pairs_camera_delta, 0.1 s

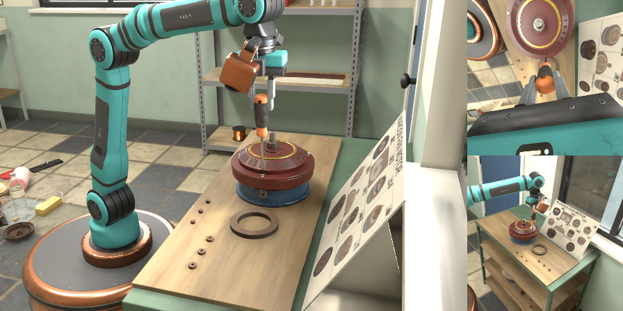R 64 -118 1064, 4 91 41, 96 8 -27, 31. Base. Camera 620, -4 -91 -41

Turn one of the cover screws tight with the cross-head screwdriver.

position x=+3 y=+2 z=+1 rotation rx=+1.3 ry=+30.9 rz=+14.2 grip=-31 | base forward=+0 left=+0 turn_left=+0.0
